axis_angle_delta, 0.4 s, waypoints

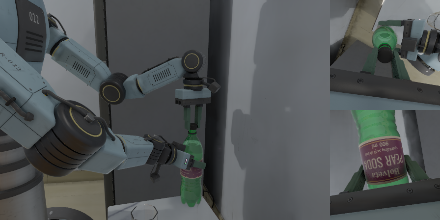R 532 115 593, 74 50 -45, -56 83 -1, 75. L 527 112 726, 0 0 -100, -94 -35 0, 29. Camera 350 -578 917, 12 97 -19, 99 -12 0

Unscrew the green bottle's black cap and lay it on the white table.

right position: 0.0 0.0 0.0; rotation: -0.94 0.16 -0.31 0.2; gripper: 6.9
left position: 0.0 0.0 1.0; rotation: -0.18 -0.51 -0.84 0.5; gripper: 0.0
